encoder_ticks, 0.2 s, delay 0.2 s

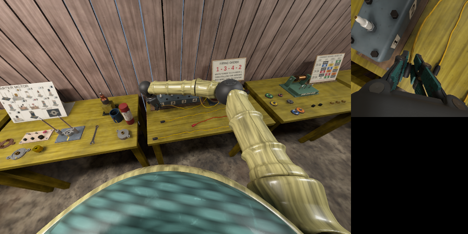R joints 87 -3 77 77 73 85 141, 763 251 882, 26 -18 -95, -83 -54 -13, 16. Torso joints 704. Base. Camera 126 12 1548, 63 10 -77, 16 -99 0
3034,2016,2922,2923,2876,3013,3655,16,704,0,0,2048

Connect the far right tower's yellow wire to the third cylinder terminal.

3107,2017,2853,2993,2789,3048,3652,9,703,0,0,2048
